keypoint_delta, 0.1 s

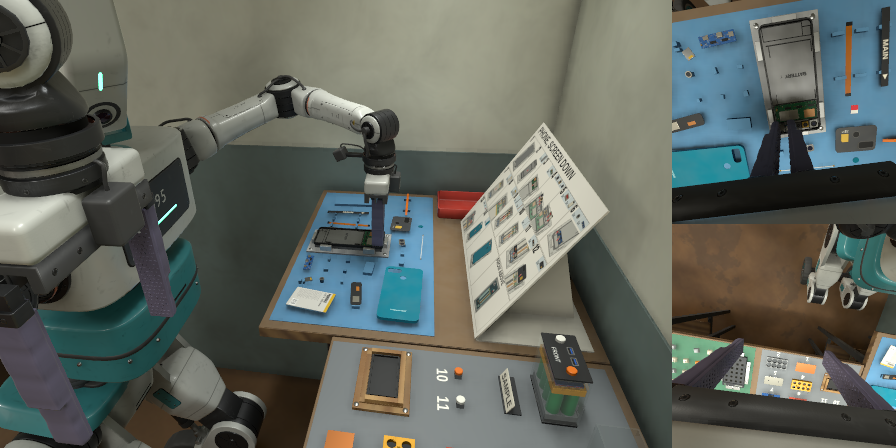R -192 283 282, 0 100 0, 14 0 99, 128. L 79 532 879, 0 100 0, 18 0 98, 12. Base. Camera 568, -2 49 87, 100 3 0

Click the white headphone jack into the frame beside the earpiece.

R500500500 L497499501 B500500500
